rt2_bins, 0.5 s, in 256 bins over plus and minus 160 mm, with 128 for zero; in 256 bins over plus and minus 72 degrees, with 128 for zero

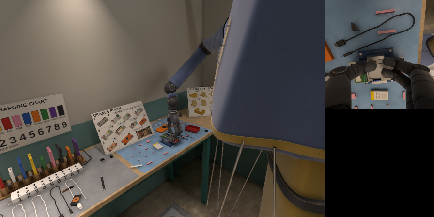R 462 -490 47, 0 0 -100, -78 63 0, 11, tips 0 -19 161, 15 16 161, -15 15 160. Base. Camera 155 648 676, 30 -89 -33, -95 -30 -5

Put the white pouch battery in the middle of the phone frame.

0 130 130 132 128 128 129 195 128 117 127 128 140 128 128 142 128 128 128 128
